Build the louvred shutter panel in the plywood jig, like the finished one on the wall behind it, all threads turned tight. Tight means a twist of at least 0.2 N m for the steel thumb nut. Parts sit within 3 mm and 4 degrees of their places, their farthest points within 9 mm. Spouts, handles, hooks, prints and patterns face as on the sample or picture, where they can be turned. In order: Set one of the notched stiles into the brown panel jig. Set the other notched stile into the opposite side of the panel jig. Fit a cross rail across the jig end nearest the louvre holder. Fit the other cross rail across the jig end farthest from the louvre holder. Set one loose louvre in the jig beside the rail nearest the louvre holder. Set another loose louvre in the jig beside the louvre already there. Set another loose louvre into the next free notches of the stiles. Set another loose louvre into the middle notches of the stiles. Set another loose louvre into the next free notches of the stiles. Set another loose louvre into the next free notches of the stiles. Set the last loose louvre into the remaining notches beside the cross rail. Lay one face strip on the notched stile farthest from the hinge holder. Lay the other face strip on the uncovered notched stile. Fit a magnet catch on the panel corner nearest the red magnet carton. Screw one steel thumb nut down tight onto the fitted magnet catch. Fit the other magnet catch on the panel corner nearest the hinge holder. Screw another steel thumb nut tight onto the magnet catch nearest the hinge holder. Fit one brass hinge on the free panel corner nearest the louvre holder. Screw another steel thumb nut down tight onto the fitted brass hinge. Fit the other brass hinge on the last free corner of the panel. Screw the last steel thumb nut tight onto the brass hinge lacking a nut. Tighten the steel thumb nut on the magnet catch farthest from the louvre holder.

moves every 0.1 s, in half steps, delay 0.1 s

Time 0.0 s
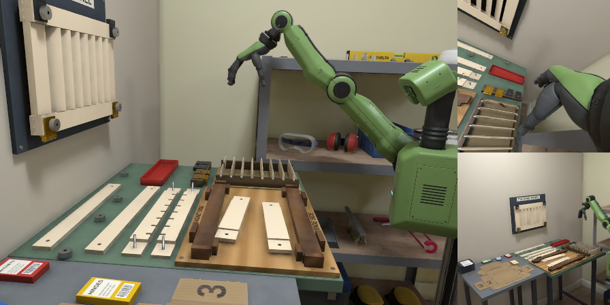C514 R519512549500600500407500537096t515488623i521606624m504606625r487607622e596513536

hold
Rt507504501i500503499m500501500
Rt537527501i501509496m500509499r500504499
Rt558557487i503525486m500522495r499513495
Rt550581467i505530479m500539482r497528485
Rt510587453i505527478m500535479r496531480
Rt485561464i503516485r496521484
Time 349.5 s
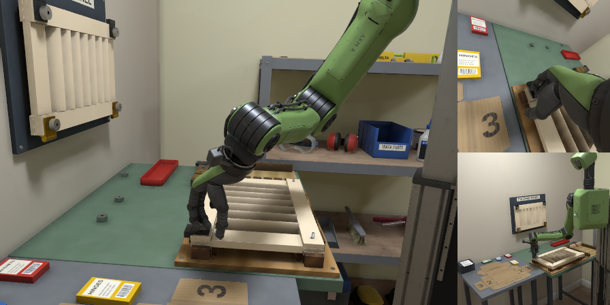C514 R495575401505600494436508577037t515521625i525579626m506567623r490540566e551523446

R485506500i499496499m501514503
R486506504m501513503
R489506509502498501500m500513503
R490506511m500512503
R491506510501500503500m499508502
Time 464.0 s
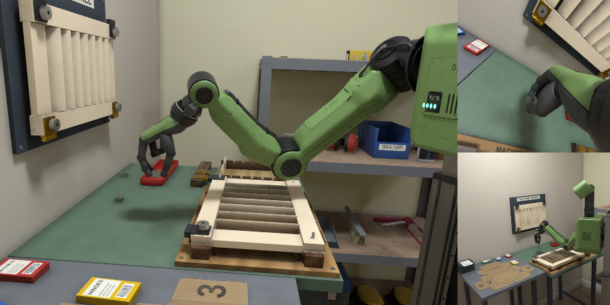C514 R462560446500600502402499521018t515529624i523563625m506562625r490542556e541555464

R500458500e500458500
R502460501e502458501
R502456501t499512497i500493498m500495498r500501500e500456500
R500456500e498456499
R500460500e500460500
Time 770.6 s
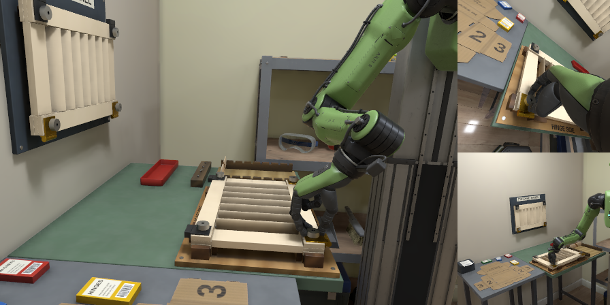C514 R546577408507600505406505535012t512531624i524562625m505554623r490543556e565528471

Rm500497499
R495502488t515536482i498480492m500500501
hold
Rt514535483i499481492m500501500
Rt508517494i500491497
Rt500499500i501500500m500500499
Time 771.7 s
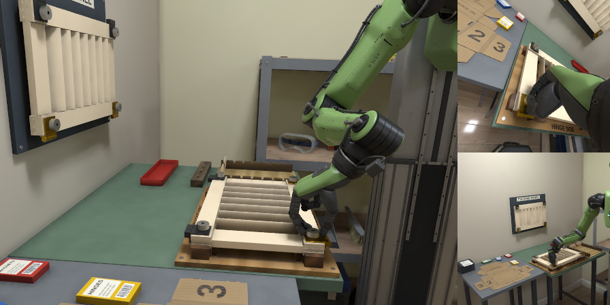C514 R546578407507600505407505535020t514526624i521566625m505556622r490543556e565528470

Ri502502500m501516503r500497507
Rt500501500i502500500m501507502r500499505
Rm500501501r500500504
Rm500498500
hold
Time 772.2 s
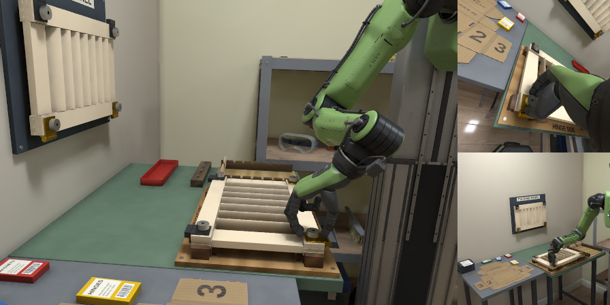C514 R546578407507600505407505535031t516524624i523569626m506571625r490540565e565529470

Rm500499500
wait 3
R501498498500498500500
R501498498498494499500
R501498498494484500500
R500498500491472501500
R499500502489466503500
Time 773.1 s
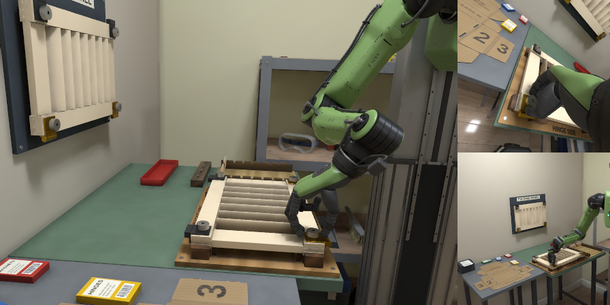C514 R546577406507600503405506529030t516524624i524569626m506569625r490541566e564528472

R501500503489466503500
R502500501491464501500
R503500499493464502500
R503500499493464502500
R502500501495464503500
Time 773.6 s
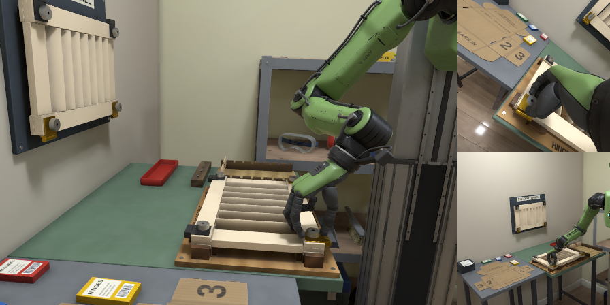C514 R546577406505600497400505496030t516524624i524569626m506569625r490541566e559521483

R502500501499464504500
R502500501501464504500
R503500499503464505500
R503500499503464505500
R501500498503468505500
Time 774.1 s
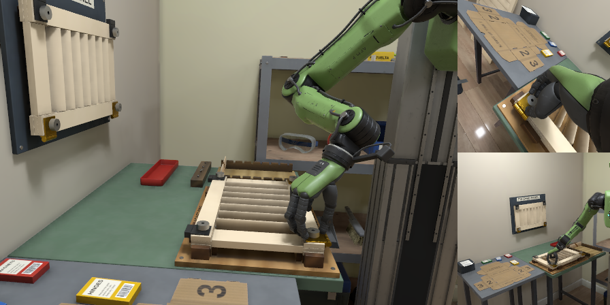C514 R546577406503600497407502463030t516524624i524569626m506569625r490541566e554514489

R502502501505476504500
R500500500503486503500
R500500500
hold
hold
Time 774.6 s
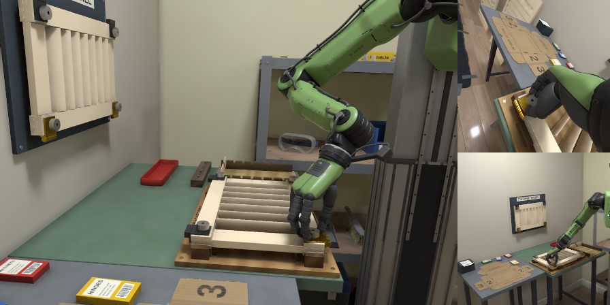C514 R546577406500600500416500446030t516524624i524569626m506569625r490541566e551511491

Ri500499500m500499500
Rt499505500i500495500m500495500
Ri500495500m500495500
Rt500505500i500494500m500495500
Rt500499500i500494500m500495500
Ri500494500m500495500
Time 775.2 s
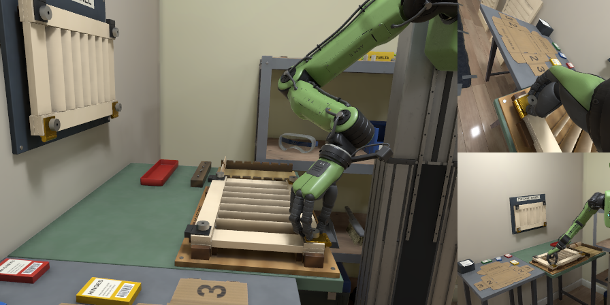C514 R546577406500600500416500446021t515527625i524563626m506564625r490541566e551511491

Rt500503499i500498499m500499499
Rt502518495i499493497m500494497r500500499
Rt503531489i498487495m499489494r500500497
R502500501t504537484i497483493m499484492
Rr500500497
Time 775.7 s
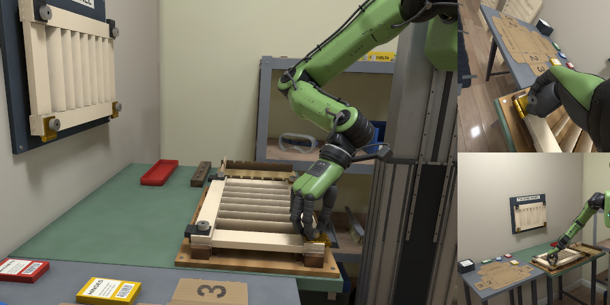C514 R546577406500600500416500446017t515529624i524561625m506562625r490541564e551511491

Ri496482493m499483492r500500497
hold
Ri497482493r500500497
hold
Rr500501497
hold
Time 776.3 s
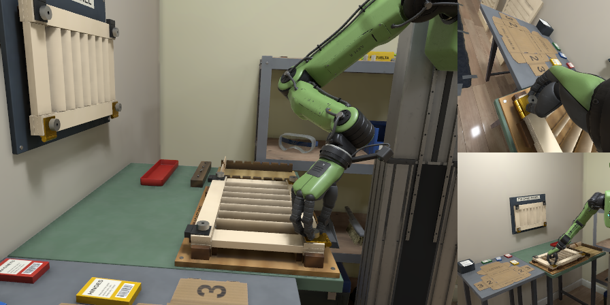C514 R546577406500600500416500446016t516530624i523561625m506561625r490541559e551511491

hold
Rr500501499
hold
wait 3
R500500500498506499500t502535484m499484492r500501499
R499500502497514497500
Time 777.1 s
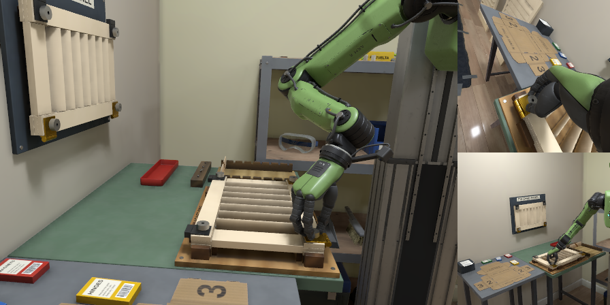C514 R546577406500600500416500446016t516530624i524561625m506561625r490543556e551511491

R499502502497522495500
R497502501496530494500
R497502503496534494500
R497504503497536495500
R497502501501538496500
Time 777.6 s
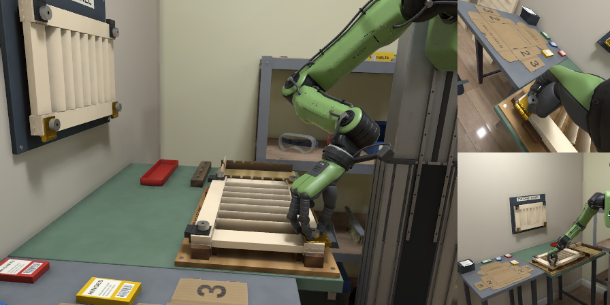C514 R546578406504600495405502469015t512531624i524560625m504561624r490543555e554514489

R497502501503536497500
R497502503503532497500
R499502504503526497500t511534485
R499502504503516499500
hold
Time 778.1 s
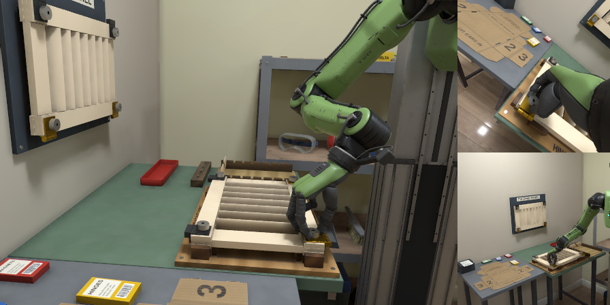C514 R546578406505600495400505496013t507531623i524558625m504561624r490543555e559521484

Rt514534485
hold
Rt515535485
R499502504504510499500
R499502504507522498500t516535484
R499502504507528498500
R499502504509530499500
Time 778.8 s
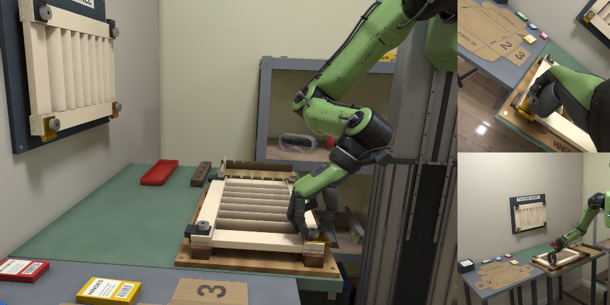C514 R546578406506600497400506503013t508531623i524558625m505561624r490543555e561523481

R499502504507524498500t517535484i496485493m501483492
hold
hold
Rt514526491i497489496m499487495
Rt504508498i499497499m499496499
